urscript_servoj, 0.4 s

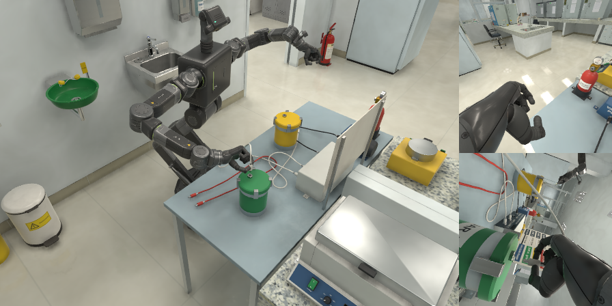R joints 61 94 -71 92 0 41 10, 497 -467 227, 94 4 -34, 0 99 13, 2, tips 16 34 106, 22 57 108, 6 46 62, -10 43 55, -22 42 50. L joints 67 81 -42 121 59 -84 99, 471 402 300, 43 -30 -85, -58 -82 0, 15, tips 17 -26 107, 17 -68 107, 6 -43 74, -10 -40 66, -21 -39 59. Torso joints 281. Base. Camera 871 -1375 1126, -36 68 -64, 88 47 0
servoj([1.0577, 1.6345, -1.2473, 1.6035, -0.0005, 0.7099, 0.1819]) # right
rq_move(249) # right
set_thumb([0.016, 0.034, 0.106]) # right
set_index([0.022, 0.057, 0.108]) # right
set_middle([0.006, 0.046, 0.062]) # right
set_ring([-0.010, 0.043, 0.055]) # right
set_little([-0.022, 0.042, 0.050]) # right
servoj([1.1761, 1.4215, -0.7400, 2.1042, 1.0311, -1.4634, 1.7314]) # left
rq_move(215) # left
set_thumb([0.017, -0.026, 0.107]) # left
set_index([0.017, -0.068, 0.107]) # left
set_middle([0.006, -0.043, 0.074]) # left
set_ring([-0.010, -0.040, 0.066]) # left
set_little([-0.021, -0.039, 0.059]) # left
set_torso([0.281])
set_base([0.000, 0.000, 0.0000])

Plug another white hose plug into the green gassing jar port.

servoj([1.0491, 1.6248, -1.2607, 1.5802, 0.0679, 0.7432, 0.1812]) # right
rq_move(255) # right
set_thumb([0.019, 0.045, 0.101]) # right
set_index([0.021, 0.047, 0.102]) # right
set_ring([-0.011, 0.043, 0.055]) # right
set_thumb([0.016, -0.025, 0.107]) # left
set_index([0.017, -0.068, 0.108]) # left
set_middle([0.006, -0.044, 0.074]) # left
set_ring([-0.010, -0.041, 0.066]) # left
set_base([0.000, 0.000, 0.0003])
